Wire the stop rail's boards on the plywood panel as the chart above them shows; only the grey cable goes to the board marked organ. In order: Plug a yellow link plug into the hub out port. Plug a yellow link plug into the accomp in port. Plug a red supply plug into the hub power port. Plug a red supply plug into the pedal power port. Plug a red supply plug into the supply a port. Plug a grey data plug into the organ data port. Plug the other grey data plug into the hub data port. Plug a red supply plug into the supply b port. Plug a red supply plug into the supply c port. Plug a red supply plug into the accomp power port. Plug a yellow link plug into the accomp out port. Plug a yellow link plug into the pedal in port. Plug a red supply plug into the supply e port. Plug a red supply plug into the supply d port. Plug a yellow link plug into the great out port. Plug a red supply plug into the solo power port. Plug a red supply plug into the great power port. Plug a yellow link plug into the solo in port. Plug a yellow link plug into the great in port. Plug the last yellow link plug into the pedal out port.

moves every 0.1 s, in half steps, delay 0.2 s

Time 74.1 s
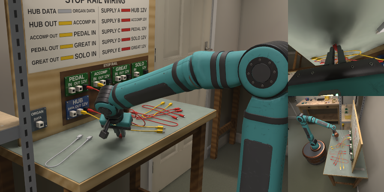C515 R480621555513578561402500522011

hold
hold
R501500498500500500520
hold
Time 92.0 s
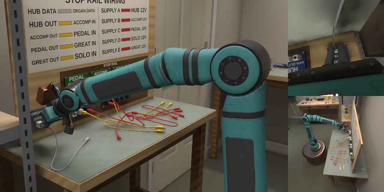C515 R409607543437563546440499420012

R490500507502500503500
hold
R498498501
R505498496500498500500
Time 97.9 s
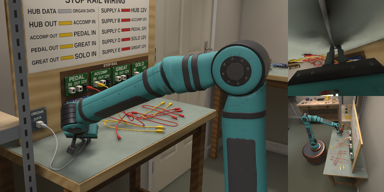C515 R448623549503564577400500503012

R498450502502474500500
R498444506502462502500
R500442510504454502500
R501444518502450502500
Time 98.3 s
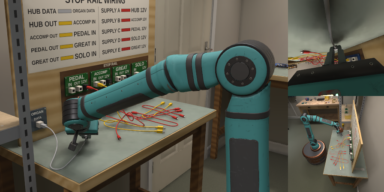C515 R448618549498564577400500497012

R500448526502448502500
R502456537504448501500
R503464542504448501500
R501472545504450501500
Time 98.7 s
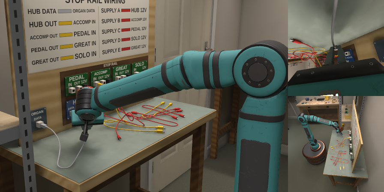C515 R447610551479564574404500473012

R500478546503452503500
R497482544503456504500
R491488541502460504500
R487492537503462502500
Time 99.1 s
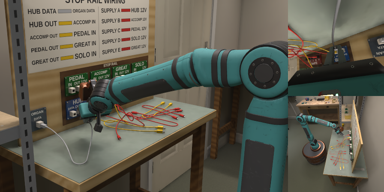C515 R447606558460563566415500448012

R483496535503464502500
R480498533503466503500
R477502530503468503500
R473506526503476503500
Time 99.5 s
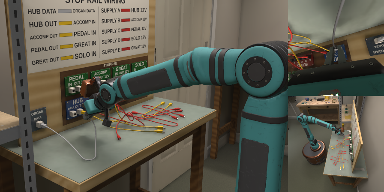C515 R445605564446562557427500431012

R473506524503484503500
R480504517
hold
hold
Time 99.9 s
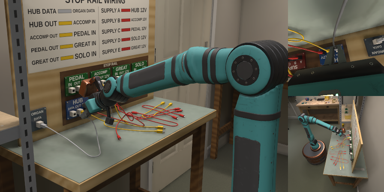C515 R442606569438560550438500422012

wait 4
R500496497
hold
hold
hold
R491498505499498498500
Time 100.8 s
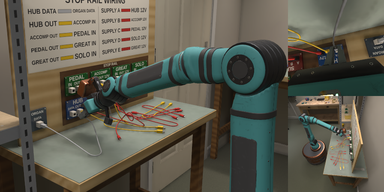C515 R440607570437560549439500421012

R481498512498498497500
R477498516
R478498517
R483496513
R484496512
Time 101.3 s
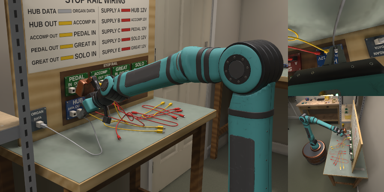C515 R438607572437561548439500420012

R484496509
R484498509
R484498509
R484498509502500503500
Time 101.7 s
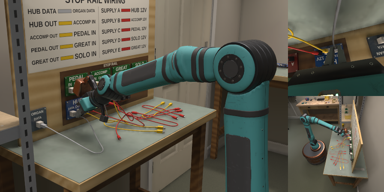C515 R435607574437562547440500420012

R484498512
R484498512
hold
hold
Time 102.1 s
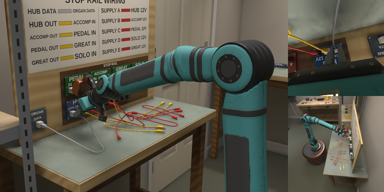C515 R434607575437562547440500420012

R497498500
R504498495501500502500
R505496494
R505496494500500500500
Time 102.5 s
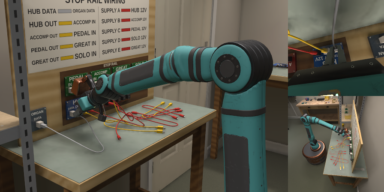C515 R434607575437562547439500420012

hold
hold
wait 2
R504496495499500498514
hold
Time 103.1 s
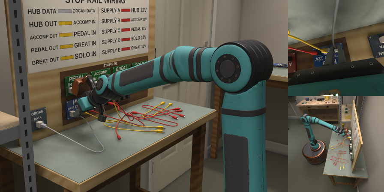C515 R434607575437561548439500420012

hold
R503498498
R511494494
R527486482
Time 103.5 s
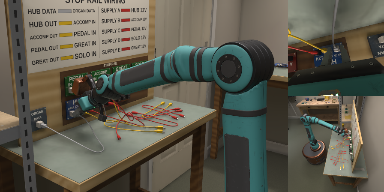C515 R434606575437562548439500421026

R557476466
R588472450500498500500
R615472440500496500500
R632474435
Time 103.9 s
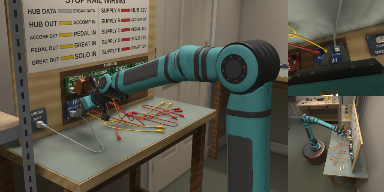C515 R439605572437562547439500420026

R641478444499496498500
R647482466499496498500
R646490499499494498500
R638498540500494497500
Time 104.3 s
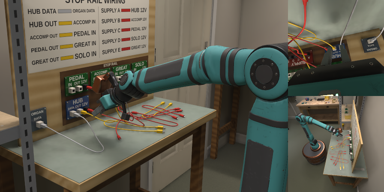C515 R458601563436562546441500419026

R626506577499494498500
R614510601
R605514617499496498500
R597514625501496497500
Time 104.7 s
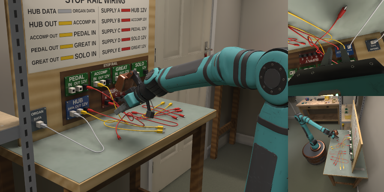C515 R479601569435563544444500417026

R582518633501496497500
R561522639501496497500
R527526645499496498500
R492530643499496498500
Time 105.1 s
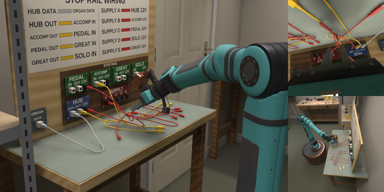C515 R493603588435563542446500416026

R464532634500496500500
R448530617502496499500
R448526595
R455518572
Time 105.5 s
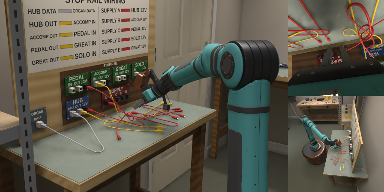C515 R493608610434564539448499415026

R468512547
R480504526
hold
hold
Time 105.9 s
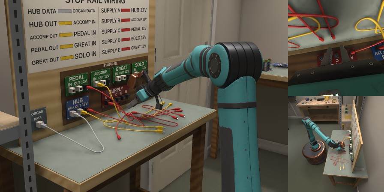C515 R486612622434564539449500414026

R499496498500500500500
R501496497
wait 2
R501512497
R499528498
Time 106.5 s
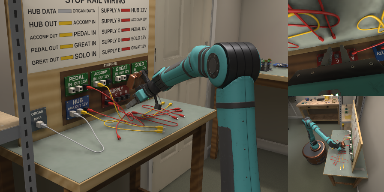C515 R485612622434564539449500414026

R499544498
R499550498
R501544497
R501534497500502500500
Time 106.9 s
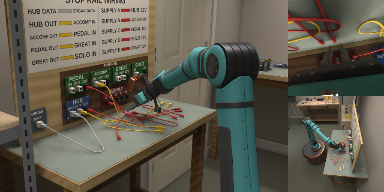C515 R485617623434564539449500414026

R501520497
hold
hold
hold
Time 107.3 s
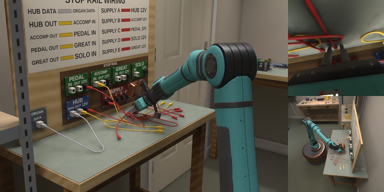C515 R485622623435564540448500414026

hold
R501496497500500500474
hold
hold
hold
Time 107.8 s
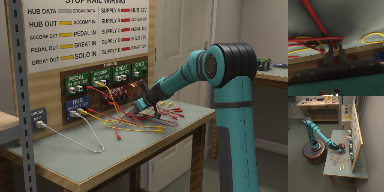C515 R485623622435564540448500415011

R501494497
R502476496
R505454492500502500500
R508420479501508502500
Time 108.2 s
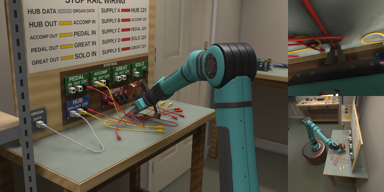C515 R485622622435564540448500415010

R505398466501514502500
R481406462501516502500
R458432468502516499500
R445468487
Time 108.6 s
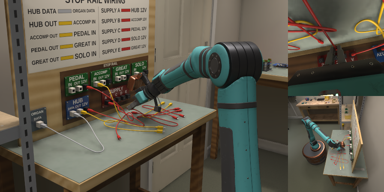C515 R486611620436564542445500417010

R451492501
R469502505501504502500
R485502504
hold
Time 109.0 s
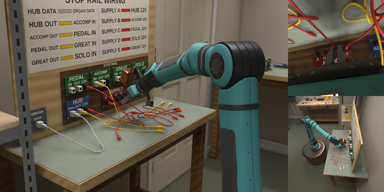C515 R478606618439564546440500420010

hold
hold
hold
R489498506
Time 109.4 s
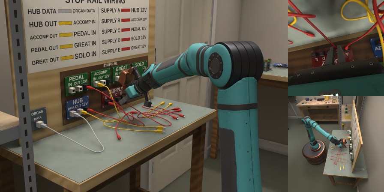C515 R477607618439564547439500421010

R480496513
R475496517
R477496516
R481496512
R485498509
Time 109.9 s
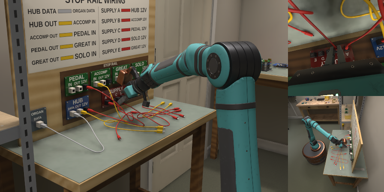C515 R475607620439564547439500421010

R487498510
R489496509
R489496506
R488496507501500502500
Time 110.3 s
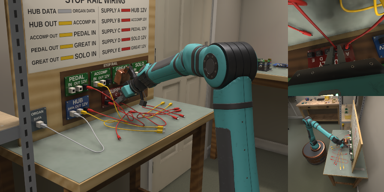C515 R472607622439564547439500421010

R486496508
R485498509502500503500
R485498509
R485498509504500505500
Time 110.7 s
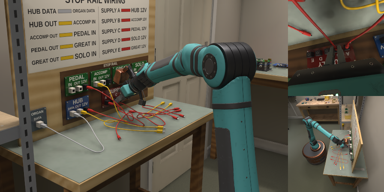C515 R471607623439564547439500421010

R486498508
R489498506
R496498501501500502500
R502496496500500500500
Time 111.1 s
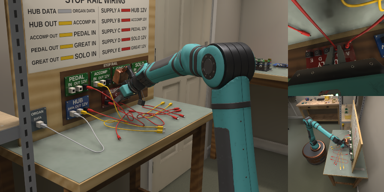C515 R470607623439564547439500421010

R504496495
hold
hold
hold
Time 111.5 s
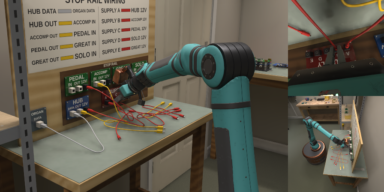C515 R470607623439564547439500421010

R502496496500500500522
hold
hold
hold
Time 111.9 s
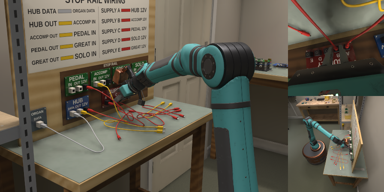C515 R470607623439564547439500421030

R507492490
R520482477500498500500
R532474460500490500500
R539470445499476498500
R538474437499462498500
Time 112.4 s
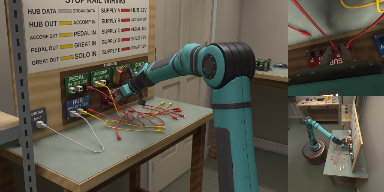C515 R471606622439564547439500421032

R533478433499452498500
R530478431499448498500
R525478429499448498500
R520480427498446496500
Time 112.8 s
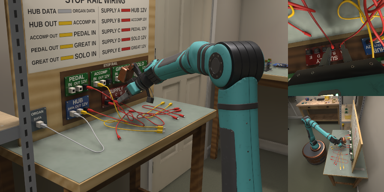C515 R477602614433565536452500412032

R515480426499446496500
R509480424499446496500
R505478423500446498500
R503478423500446498500
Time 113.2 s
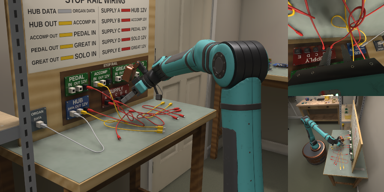C515 R480600603427566516478500402032

R500478424500446498500
R497478424500446496500
R495478424498446496500
R494478425499446496500
